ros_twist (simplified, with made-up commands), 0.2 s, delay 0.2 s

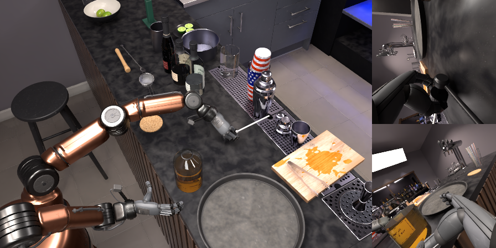R 475 246 87, 32 94 -13, 95 -32 0, 81, tips 13 -32 89, 18 110 90, 3 111 91, -11 111 88. L 625 596 32, 50 45 -74, -67 74 -1, 33, tips 13 -16 104, 20 -62 105, 5 -62 105, -9 -34 49. Camera 761 -270 1055, -24 63 -74, 95 30 -5

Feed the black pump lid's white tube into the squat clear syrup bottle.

right_twist: {linear: {x: 0.000, y: 0.000, z: 0.000}, angular: {x: 0.00, y: 0.00, z: 0.00}}
right_gripper: {position: 0.081}
right_thumb: {thumb_x: 0.000, thumb_y: 0.000, thumb_z: 0.000}
right_index: {index_x: 0.000, index_y: 0.000, index_z: 0.000}
right_middle: {middle_x: 0.000, middle_y: 0.000, middle_z: 0.000}
right_ring: {ring_x: 0.000, ring_y: 0.000, ring_z: 0.000}
left_twist: {linear: {x: -0.005, y: 0.000, z: 0.053}, angular: {x: 0.00, y: 0.00, z: 0.00}}
left_gripper: {position: 0.018}
left_thumb: {thumb_x: 0.000, thumb_y: 0.000, thumb_z: 0.000}
left_index: {index_x: 0.000, index_y: 0.000, index_z: 0.000}
left_middle: {middle_x: 0.000, middle_y: 0.000, middle_z: 0.000}
left_ring: {ring_x: 0.000, ring_y: -0.005, ring_z: -0.004}
